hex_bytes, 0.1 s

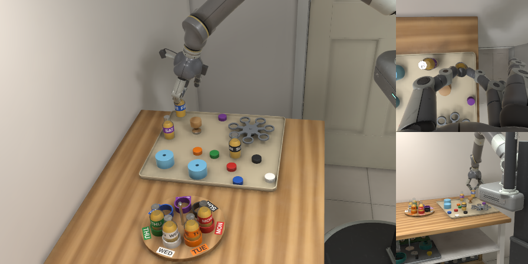R -123 747 1316, -32 94 15, 32 -4 95, 16, tips 0 -21 175, 30 108 170, 0 18 178, -30 103 173. Camera 864, -5 57 82, 100 8 0

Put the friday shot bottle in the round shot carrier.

82874F71F8067E87B2FE08008008008007D1822800800800800800800
